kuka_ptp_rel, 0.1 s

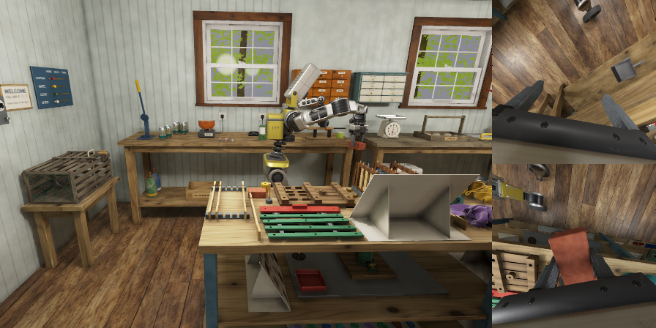R joints 125 49 -119 106 -69 83 -64, 424 -223 1063, 0 0 -100, 91 42 0, 55. L joints 140 82 -123 105 -80 104 -113, 360 430 1092, 0 0 -100, -71 71 0, 110. Torso joints 436. Base. Camera -265 -1850 1403, 0 96 -28, 100 0 1

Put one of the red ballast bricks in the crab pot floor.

R: GRIP(44.5)
SET_base({forward 23.7, left 0.0, turn_left -0.04})
